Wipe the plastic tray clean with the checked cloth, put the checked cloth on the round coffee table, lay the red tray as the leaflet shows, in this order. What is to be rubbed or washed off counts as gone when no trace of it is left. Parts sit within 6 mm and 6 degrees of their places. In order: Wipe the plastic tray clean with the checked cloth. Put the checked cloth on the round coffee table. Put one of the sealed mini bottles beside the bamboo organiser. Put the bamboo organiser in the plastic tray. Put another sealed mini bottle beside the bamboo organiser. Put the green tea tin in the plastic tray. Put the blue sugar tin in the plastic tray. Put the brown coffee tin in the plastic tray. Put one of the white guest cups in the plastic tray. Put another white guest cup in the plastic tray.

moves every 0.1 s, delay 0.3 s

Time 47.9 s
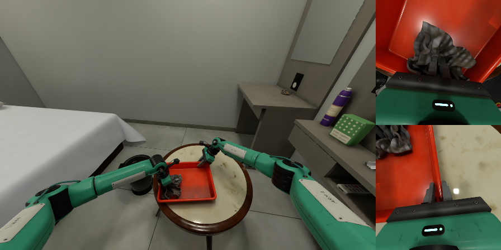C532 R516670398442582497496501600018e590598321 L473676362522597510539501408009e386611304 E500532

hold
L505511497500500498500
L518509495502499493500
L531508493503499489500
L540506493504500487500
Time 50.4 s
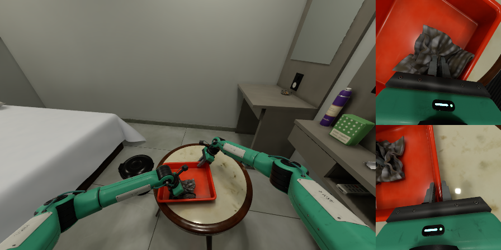C532 R516670398442582495496503600017e589598322 L492676353541589518539500408009e388619299 E500532

L466511488494500513500
L479509479496500508500
L496508478499500502500
L516507486501500496500
L533507493503500490500
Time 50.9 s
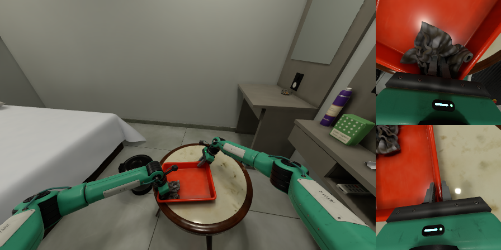C532 R516670398442582495496503600017e589598322 L470676349519598508539500408009e380612298 E500532

R502500503504502500500 L544506497505500486500
L549505498505500486500
L551503499504500488500
L551501499
R501500503 L551501498500500500500
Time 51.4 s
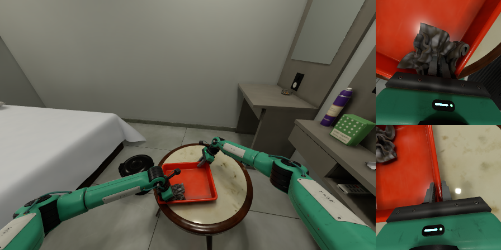C532 R516670397443582494494503600017e589598322 L480676345530594513539500408009e382616296 E500532

L552501499498500506500
L552502499495500510500
L549503498495500511500
L543504497496500509500
L530505503
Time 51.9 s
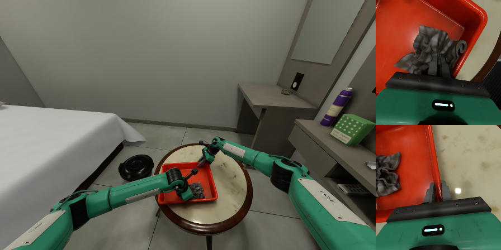C532 R516670397443582494494503600017e590598321 L507675346536592515539500408008e402623304 E500532

L514505513500500499500
L498505515501500497500
L484506507502500497500
L481507495
L488508484499500501500
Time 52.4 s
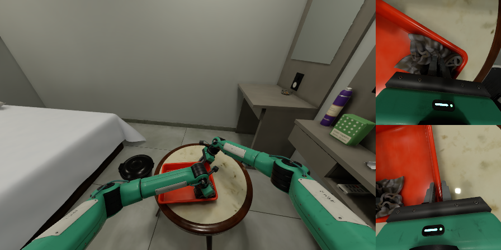C532 R516670397443582495495503600017e590598322 L525676350525596510539499408009e424621312 E500532

L501508482498500504500
L514509488497500505500
L517509503498500503500
L510508518500500498500
L501507533503500492500
